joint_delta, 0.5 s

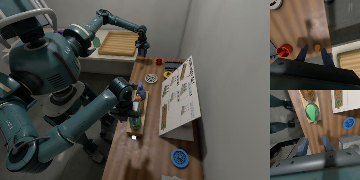R joints 92 22 -80 88 -89 100 -38, 484 -65 1090, 1 1 -100, 97 24 1, 46. L joints 84 105 -103 94 -90 72 64, 262 610 930, 0 0 -100, -97 25 0, 46. Torso joints 454. Base. Camera 661 -300 1624, -31 57 -76, 90 43 -5

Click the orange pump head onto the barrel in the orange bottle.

R463627488536470476403500 L493504490468513485554500
